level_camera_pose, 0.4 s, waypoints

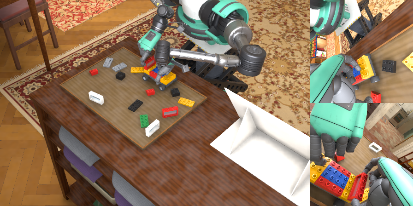R -31 1059 1333, -4 100 2, -68 -1 -73, 39, tips 15 10 115, 16 82 116, 6 45 63, -10 43 56, -22 41 51. L 21 1063 1226, -31 95 2, -48 -14 -87, 44, tips 15 -7 119, 15 -88 121, 6 -43 74, -10 -40 66, -21 -39 60. Base. Camera 1969, -1 70 71, 100 1 0
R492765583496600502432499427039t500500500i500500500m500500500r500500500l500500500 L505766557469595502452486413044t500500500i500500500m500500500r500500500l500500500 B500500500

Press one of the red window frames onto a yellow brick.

R492764583496600502432499427040t500499501i500501502r500499499l501499501 L506763550474597501465492407024t501486487i501515487m500500499l499500500
